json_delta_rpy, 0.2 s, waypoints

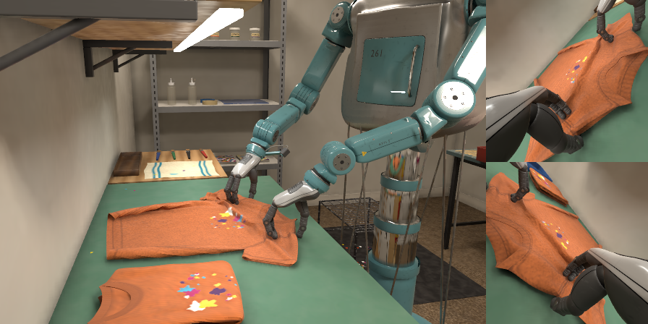R 468 -224 15, 2 0 -100, 99 10 2, 46, tips 15 16 124, 21 77 125, 4 77 125. L 523 46 15, 2 -1 -100, -83 56 -2, 45, tips 15 -16 124, 21 -76 125, 4 -77 125. Base. Camera 1118 724 414, -55 -80 -24, -83 56 0

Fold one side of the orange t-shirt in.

{"right": {"position": {"x": 1.3, "y": 0.2, "z": -2.0}, "rotation": {"roll": -0.1, "pitch": 0.2, "yaw": -0.1}, "grip": 0.40, "thumb": {"thumb_x": 0.0, "thumb_y": 5.0, "thumb_z": 0.0}, "index": {"index_x": 0.0, "index_y": -5.0, "index_z": 0.0}, "middle": {"middle_x": 0.0, "middle_y": -5.0, "middle_z": 0.0}}, "left": {"position": {"x": 0.8, "y": -0.5, "z": -2.0}, "rotation": {"roll": 0.1, "pitch": 0.1, "yaw": 0.0}, "grip": 0.40, "thumb": {"thumb_x": 0.0, "thumb_y": -5.0, "thumb_z": 0.0}, "index": {"index_x": 0.0, "index_y": 5.0, "index_z": 0.0}, "middle": {"middle_x": 0.0, "middle_y": 4.0, "middle_z": 0.0}}, "base": {"forward": 0.1, "left": 0.0, "turn_left": 0.0}}
